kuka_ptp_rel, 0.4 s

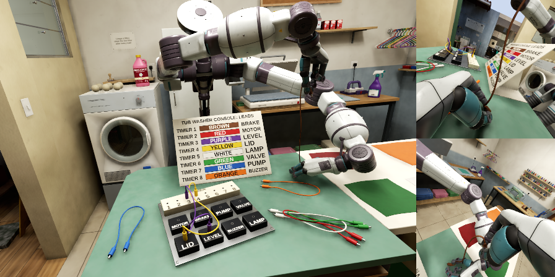R joints 118 -4 -85 62 126 -75 -48, 641 339 392, -4 -2 -100, -41 91 0, 0, tips 23 43 153, 26 69 155, 8 56 79. L joints 83 50 -89 61 144 -93 -56, 600 333 26, -76 -27 -60, -28 96 -7, 7, tips 22 -40 153, 23 -80 155, 9 -54 93. Torso joints 511. Base. Camera 1442 -127 536, -93 8 -35, 11 99 -7

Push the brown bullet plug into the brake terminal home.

L: GRIP(0.0)
L: SET_thumb({thumb_x -0.3, thumb_y -4.8, thumb_z 0.0})
L: SET_index({index_x 0.9, index_y 4.6, index_z 0.1})
